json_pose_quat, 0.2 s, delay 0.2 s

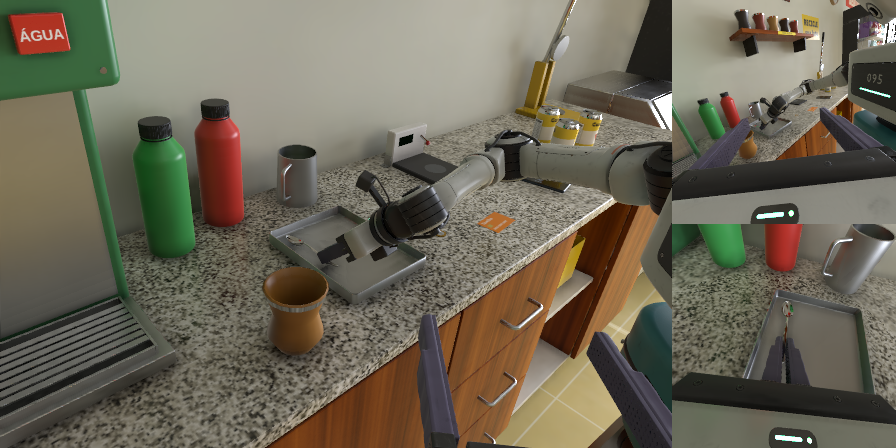R 549 -377 22, 57 -46 -68, -62 -78 0, 7. L 374 103 277, -1 -100 -7, -100 1 -2, 128. Camera 515 396 549, 2 -86 -51, -100 -6 5
{"right": {"position": [0.549, -0.377, 0.022], "rotation": [0.133, 0.866, -0.302, 0.375], "gripper": 0.007}, "left": {"position": [0.374, 0.103, 0.277], "rotation": [0.479, 0.509, -0.525, 0.485], "gripper": 0.128}}

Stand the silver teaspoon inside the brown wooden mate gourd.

{"right": {"position": [0.548, -0.373, 0.076], "rotation": [0.098, 0.859, -0.323, 0.386], "gripper": 0.000}}
